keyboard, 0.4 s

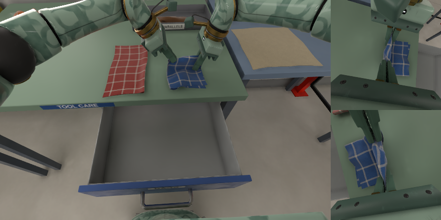R 111 388 458, -29 96 -1, -7 -1 100, 4. L 25 348 451, 56 83 4, 8 0 -100, 3. Base. Head -3 56. Camera 1271, 0 83 56, 100 0 0

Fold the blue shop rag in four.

R> a1 r2 w6 k1 z16 L> a1 f2 w6 z14
